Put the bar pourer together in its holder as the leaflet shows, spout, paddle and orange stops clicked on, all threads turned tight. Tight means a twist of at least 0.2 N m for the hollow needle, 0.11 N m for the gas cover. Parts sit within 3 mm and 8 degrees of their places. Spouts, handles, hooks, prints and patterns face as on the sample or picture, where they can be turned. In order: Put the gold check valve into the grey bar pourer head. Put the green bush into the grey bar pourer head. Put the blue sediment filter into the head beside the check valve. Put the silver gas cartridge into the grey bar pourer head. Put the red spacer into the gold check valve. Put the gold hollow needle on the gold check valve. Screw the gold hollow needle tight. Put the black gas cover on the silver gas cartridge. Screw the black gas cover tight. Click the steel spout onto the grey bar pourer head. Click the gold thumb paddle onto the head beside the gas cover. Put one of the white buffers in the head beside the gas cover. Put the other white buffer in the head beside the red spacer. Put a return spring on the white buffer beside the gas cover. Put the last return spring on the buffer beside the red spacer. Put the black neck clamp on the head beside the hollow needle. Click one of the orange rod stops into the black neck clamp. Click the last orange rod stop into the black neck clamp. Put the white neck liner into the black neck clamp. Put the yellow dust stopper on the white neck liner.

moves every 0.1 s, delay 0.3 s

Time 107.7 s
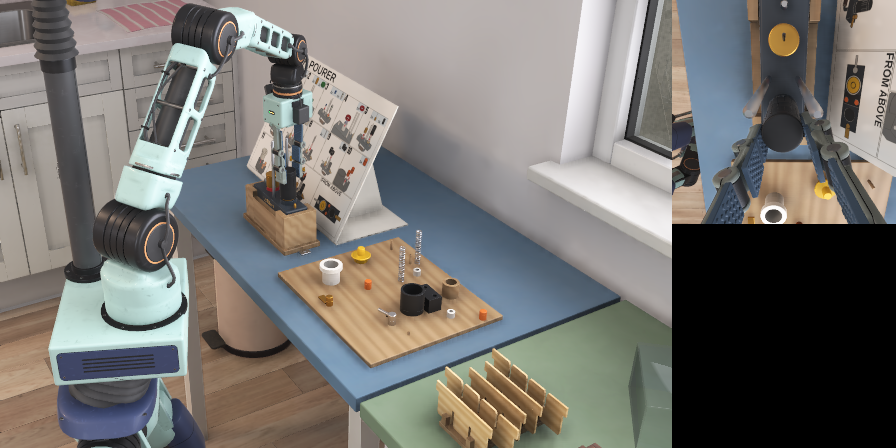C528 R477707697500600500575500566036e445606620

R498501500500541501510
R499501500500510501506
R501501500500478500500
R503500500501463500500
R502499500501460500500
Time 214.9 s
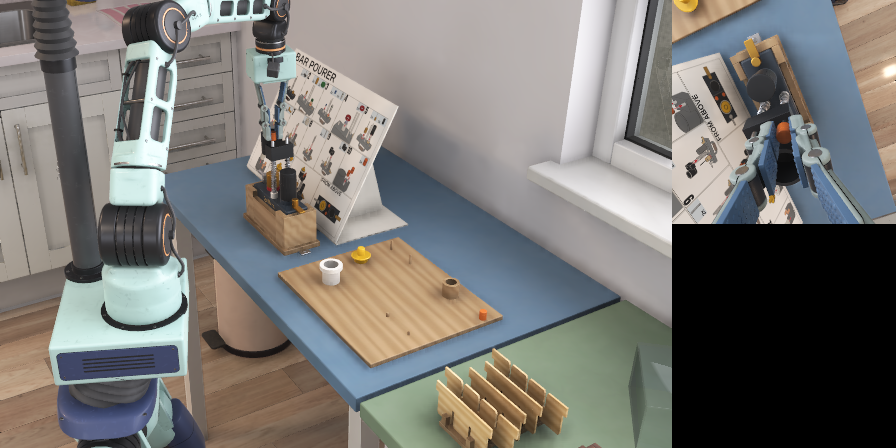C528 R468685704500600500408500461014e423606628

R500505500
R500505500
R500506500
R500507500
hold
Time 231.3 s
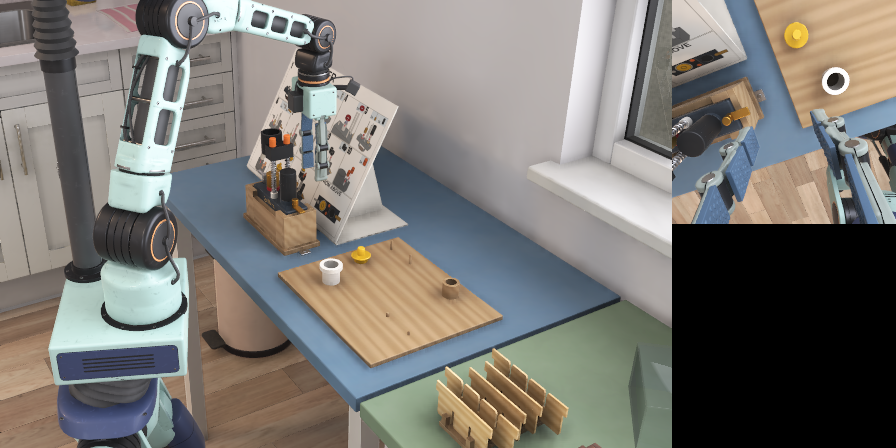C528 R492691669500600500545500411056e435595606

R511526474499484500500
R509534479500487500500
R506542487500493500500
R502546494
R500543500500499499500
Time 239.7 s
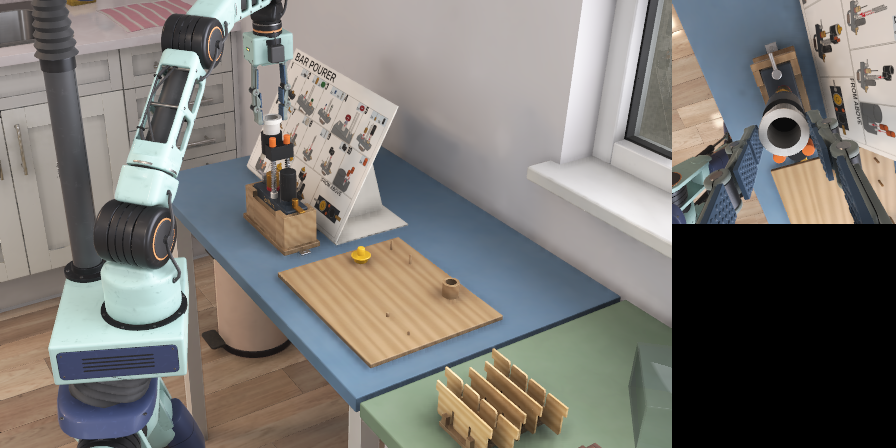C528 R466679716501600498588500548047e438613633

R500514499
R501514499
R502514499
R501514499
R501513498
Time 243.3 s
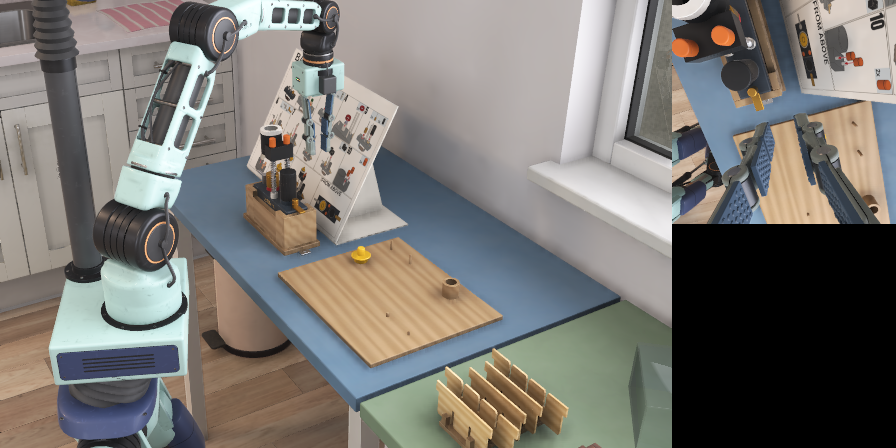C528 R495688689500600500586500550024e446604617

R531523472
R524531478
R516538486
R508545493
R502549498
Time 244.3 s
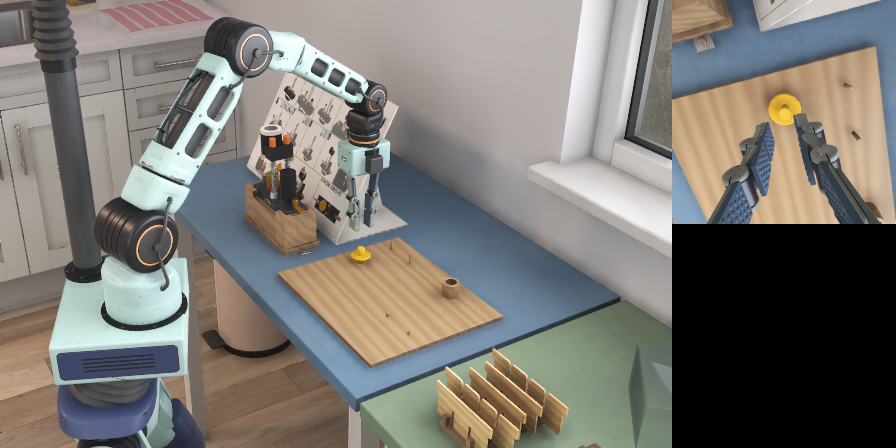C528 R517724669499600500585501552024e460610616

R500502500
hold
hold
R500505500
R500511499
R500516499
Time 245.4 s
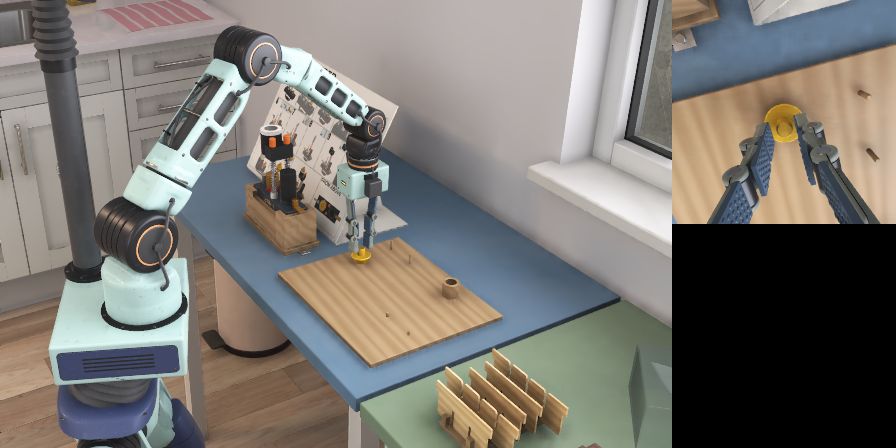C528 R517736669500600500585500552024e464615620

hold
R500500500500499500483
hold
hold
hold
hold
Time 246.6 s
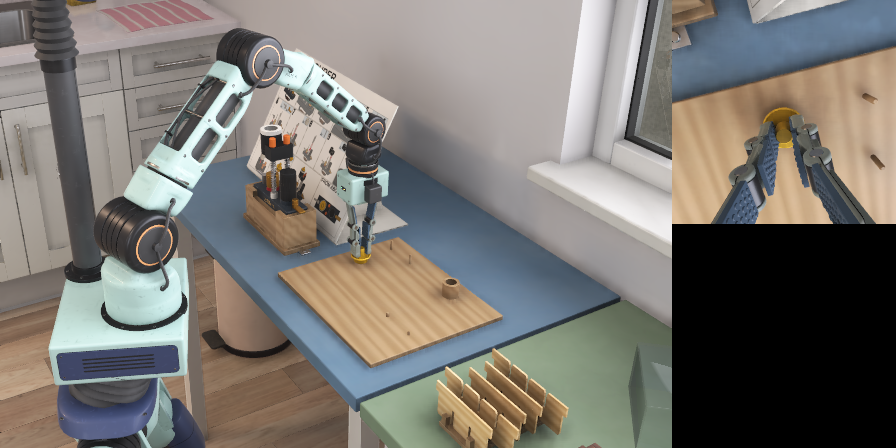C528 R517739669500600500585500553015e464616621

R500461500
R500453500
R500450500
R499450501
R497452503
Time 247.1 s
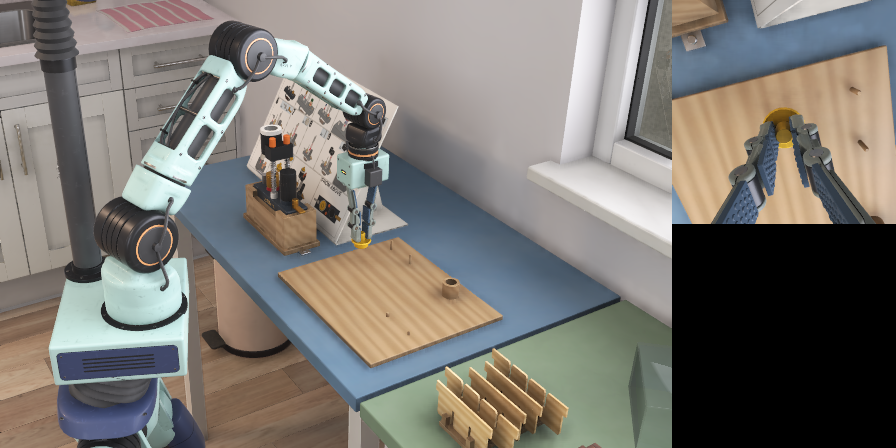C528 R517724669500600500585500553015e460610615

R490457509
R483463515
R476470523e484496506
R470475528
R466478531
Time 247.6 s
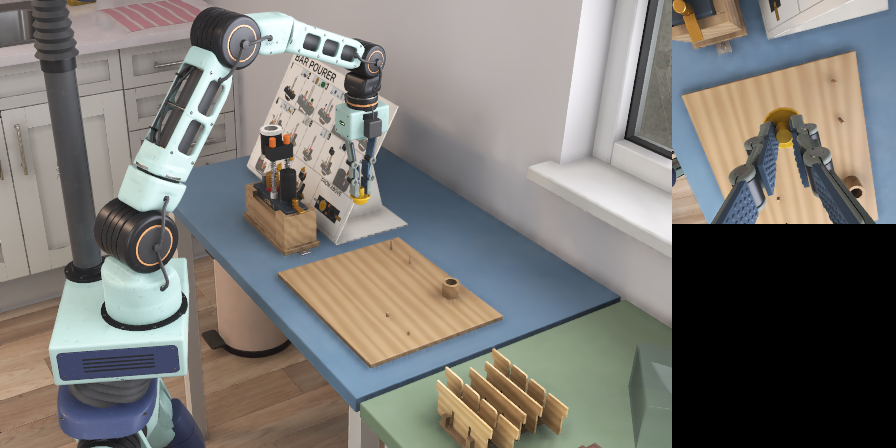C528 R515700671500600500585500553015e455604611

R466478531
R466478532
R466479532
R466479532
R466478531
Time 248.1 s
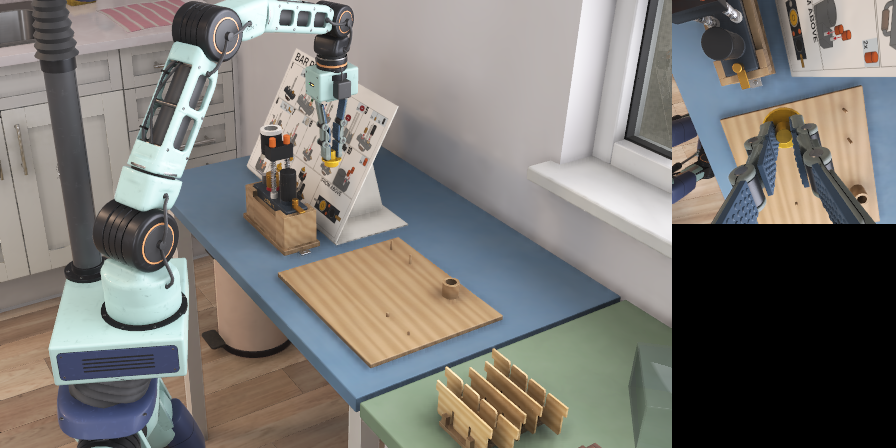C528 R498686686500600500585500553015e447603615

R465478532
R466479531
R469483529
R473489526
R480500520
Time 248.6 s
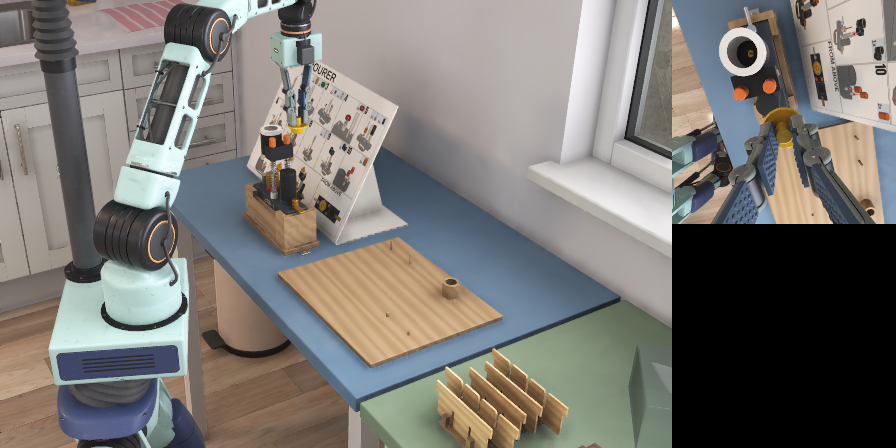C528 R479674703500600500585500553015e442606623

R486509513
R493514506
R498513502
R500508500
R500502500
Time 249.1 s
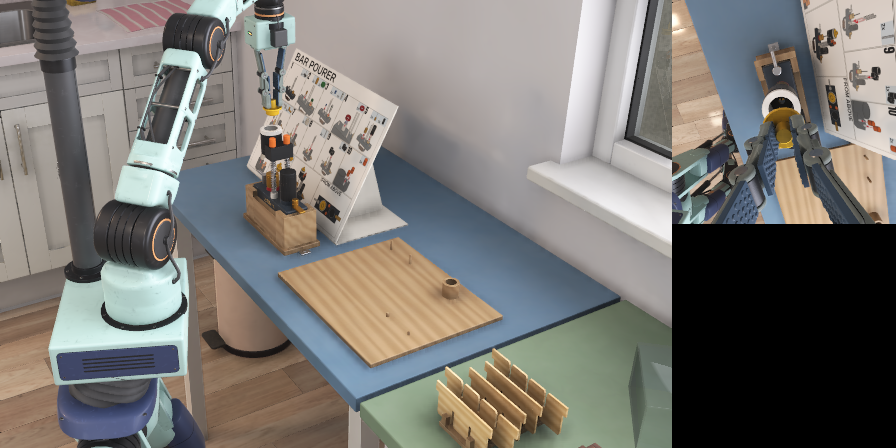C528 R466671715500600500585500553015e439613632

hold
hold
R500501500
R500503500501500501500
R500504500502500502500
R501505499503501502500
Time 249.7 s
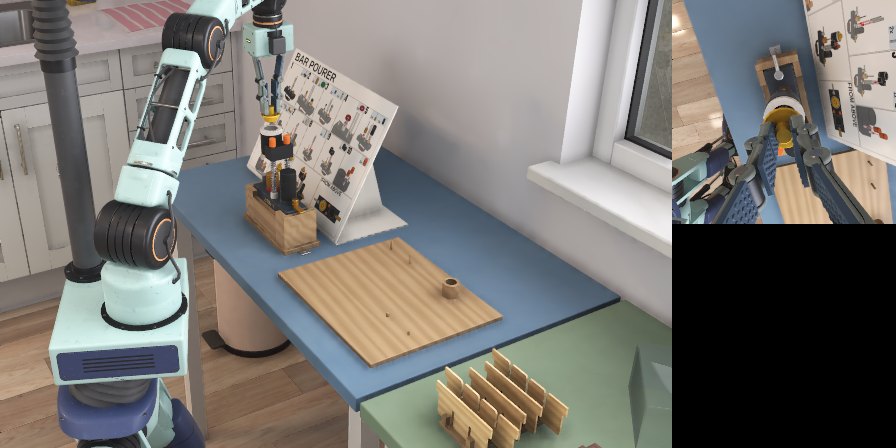C528 R466674716500600500585500553015e439612632

R501505499503501502500
R500505499503500502500
R500505499503499502500
R501504499503500502500
R501503499503500501500
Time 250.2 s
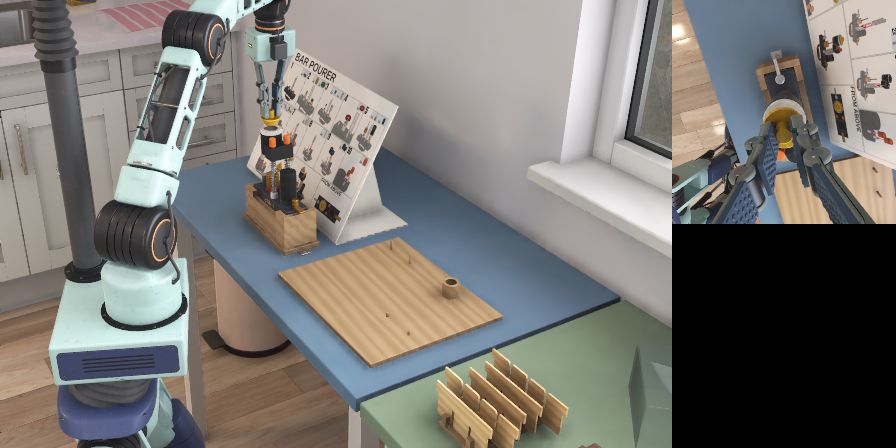C528 R466677715497600504585501552015e439610629

R500503499
R500502499
R502501498
R502501498498500499500
R500502500497500498500
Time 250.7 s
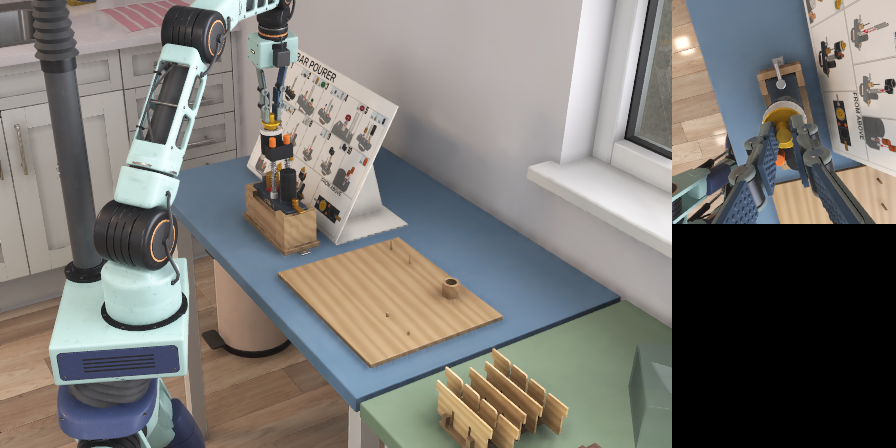C528 R466679715495599509585500553015e440608626

R498503502495500497500
R498503502494500497500
R500503502494501497500
R500504501495500497500
R500504501497500498500
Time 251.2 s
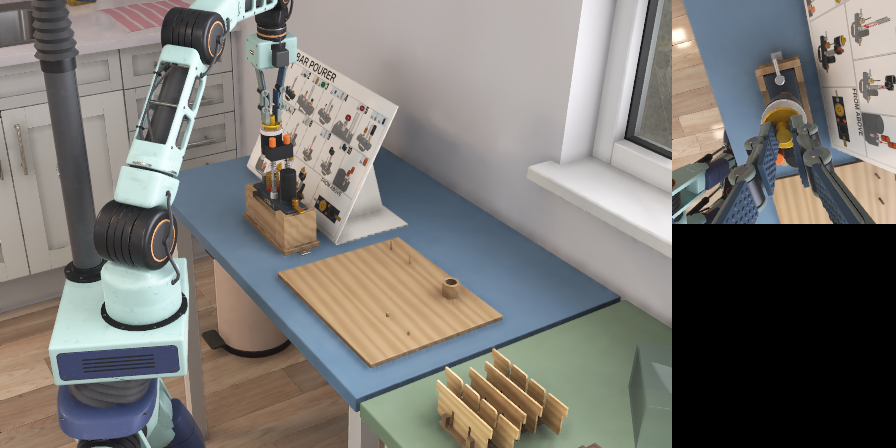C528 R466680715497600504585500553015e439609628

hold
hold
R501506499499500500500
R500509499498500499500
R500509499
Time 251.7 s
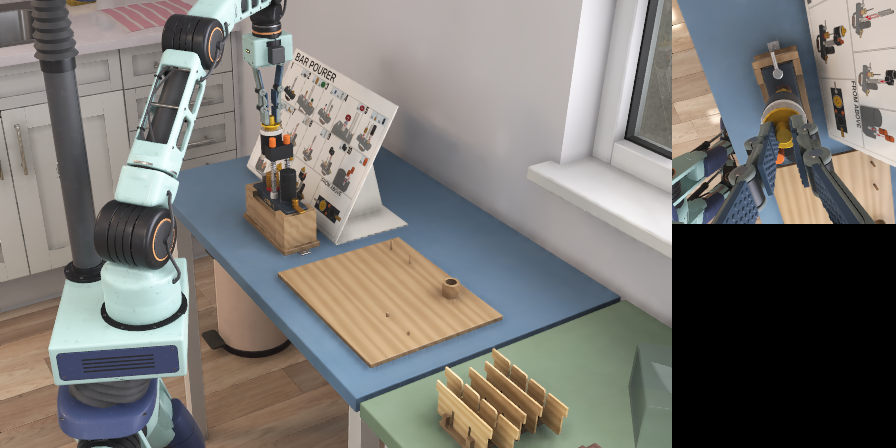C528 R466680716501600498585500552015e438613633

hold
hold
hold
R501506498
hold
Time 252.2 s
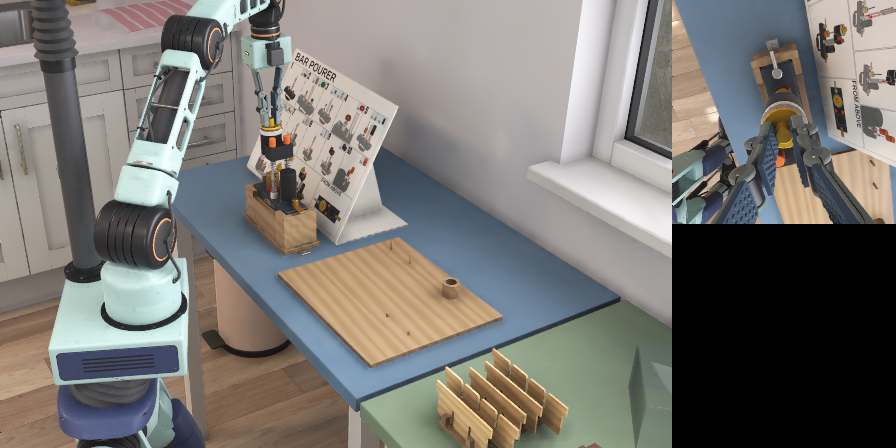C528 R465681716503600497585500553015e438614634

R501506498
hold
hold
hold
R501502499
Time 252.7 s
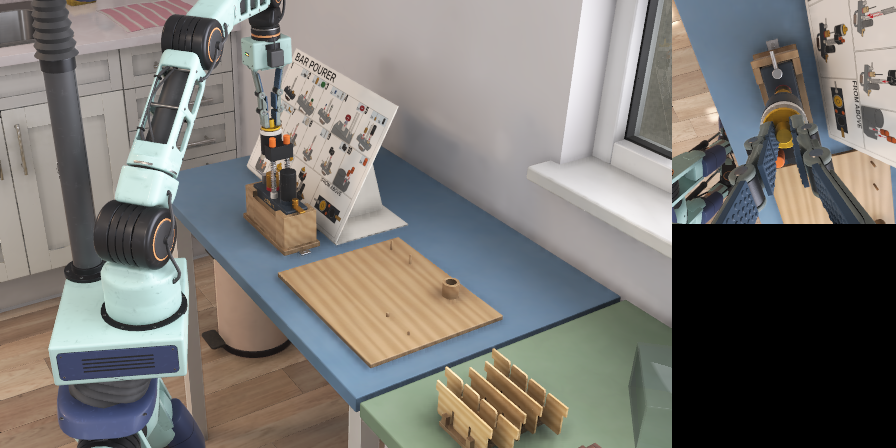C528 R465682716503600497585500553015e438614634

R500500499499500500510
R500500499499500500505
hold
hold
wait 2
R500493501502500502500
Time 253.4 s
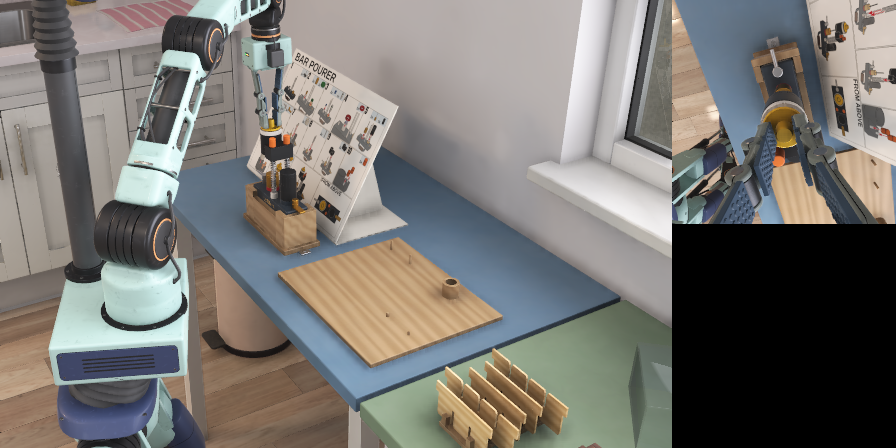C528 R465682715503600496585500553020e438614634

R499485500504500503540
R495478496504500502540
R489475493502500500540
R487474493500500500540
R488475494500500500540
R492481495500500500530
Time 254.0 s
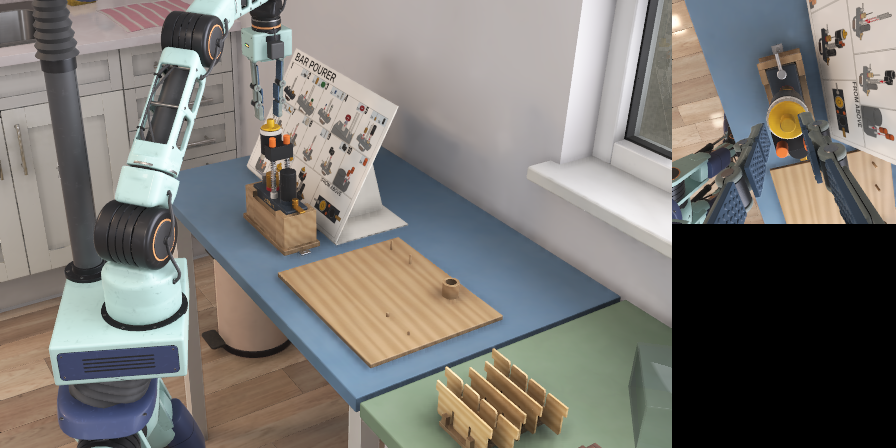C528 R463674714500600500585500552046e437610630

R494487496
R497494498
hold
hold
hold
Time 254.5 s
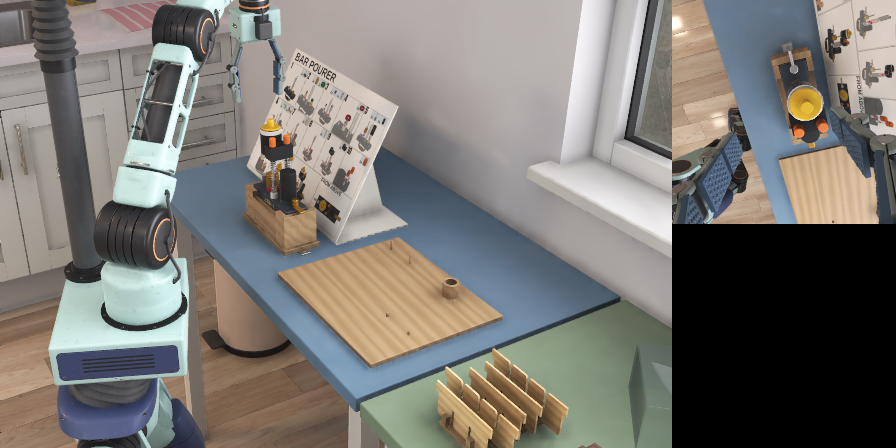C528 R459664712500600500585500553089e435608627

hold
hold
hold
hold
hold
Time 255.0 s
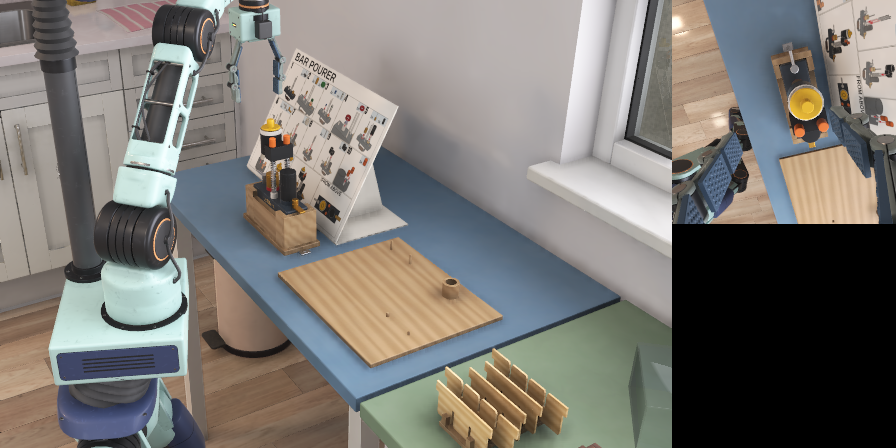C528 R459664712500600500585500553090e435608627

hold
hold
hold
hold
hold
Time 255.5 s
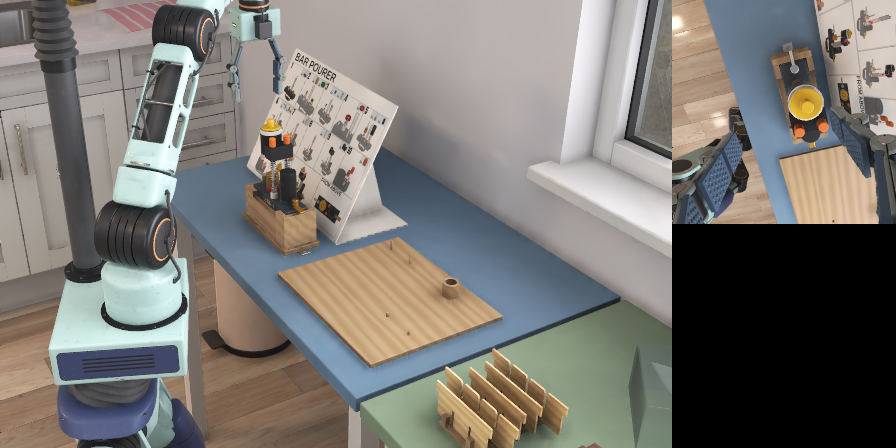C528 R459664712500600500585500553090e435608627

done
